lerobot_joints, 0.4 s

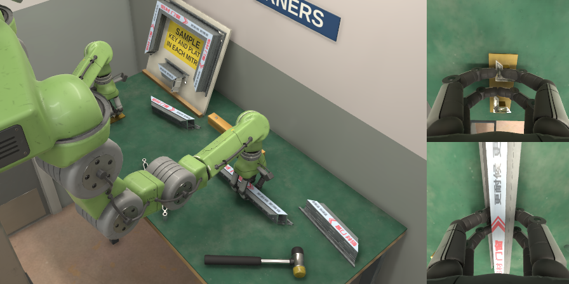R joints -9 13 44 35 143 112 -28, 579 -122 24, 0 0 -100, -100 -1 0, 14, tips 19 -14 146, 18 16 146, -18 16 146, -18 -15 146. L joints 36 -2 48 49 40 -118 94, 446 464 17, 0 0 -100, 1 -100 0, 6, tips 18 12 130, 18 -9 130, -18 -6 130, -18 6 130. Torso joints 794. Base. Camera -118 -808 1119, 47 57 -68, 77 -63 0
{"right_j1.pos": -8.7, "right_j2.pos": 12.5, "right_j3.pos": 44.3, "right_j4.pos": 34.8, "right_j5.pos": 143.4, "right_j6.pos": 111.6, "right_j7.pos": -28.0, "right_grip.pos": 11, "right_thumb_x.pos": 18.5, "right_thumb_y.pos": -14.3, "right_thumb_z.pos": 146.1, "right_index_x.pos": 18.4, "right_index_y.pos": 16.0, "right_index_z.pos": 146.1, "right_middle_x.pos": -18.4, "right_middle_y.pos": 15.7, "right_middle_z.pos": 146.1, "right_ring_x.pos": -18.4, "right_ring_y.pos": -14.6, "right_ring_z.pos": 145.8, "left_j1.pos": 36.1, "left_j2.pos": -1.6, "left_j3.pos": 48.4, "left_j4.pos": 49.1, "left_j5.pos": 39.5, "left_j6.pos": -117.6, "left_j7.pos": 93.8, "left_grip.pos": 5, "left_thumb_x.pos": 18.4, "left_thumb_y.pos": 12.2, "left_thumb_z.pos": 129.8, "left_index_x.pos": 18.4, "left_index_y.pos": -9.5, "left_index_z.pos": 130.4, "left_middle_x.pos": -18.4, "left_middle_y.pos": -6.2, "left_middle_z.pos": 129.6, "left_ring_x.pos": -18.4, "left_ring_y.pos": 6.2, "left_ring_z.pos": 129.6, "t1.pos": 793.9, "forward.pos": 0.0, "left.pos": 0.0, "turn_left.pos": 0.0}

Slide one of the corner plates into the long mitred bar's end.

{"right_j1.pos": -8.7, "right_j2.pos": 13.1, "right_j3.pos": 43.3, "right_j4.pos": 34.5, "right_j5.pos": 143.9, "right_j6.pos": 110.6, "right_j7.pos": -27.6, "right_grip.pos": 0, "right_thumb_x.pos": 18.5, "right_thumb_y.pos": 10.7, "right_thumb_z.pos": 133.1, "right_index_x.pos": 18.4, "right_index_y.pos": -21.9, "right_index_z.pos": 123.6, "right_middle_x.pos": -18.4, "right_middle_y.pos": -21.8, "right_middle_z.pos": 124.0, "right_ring_x.pos": -18.4, "right_ring_y.pos": 20.8, "right_ring_z.pos": 125.3, "left_j1.pos": 35.9, "left_j2.pos": -3.0, "left_j3.pos": 53.3, "left_j4.pos": 49.1, "left_j5.pos": 42.6, "left_j6.pos": -123.1, "left_j7.pos": 97.0, "left_grip.pos": 0, "left_thumb_x.pos": 18.4, "left_thumb_y.pos": 8.5, "left_thumb_z.pos": 128.5, "left_index_x.pos": 18.4, "left_index_y.pos": -2.6, "left_index_z.pos": 127.0, "left_middle_x.pos": -18.4, "left_middle_y.pos": -2.5, "left_middle_z.pos": 127.9, "left_ring_x.pos": -18.4, "left_ring_y.pos": 2.5, "left_ring_z.pos": 127.9, "t1.pos": 793.7, "forward.pos": -0.2, "left.pos": -0.1, "turn_left.pos": 0.0}
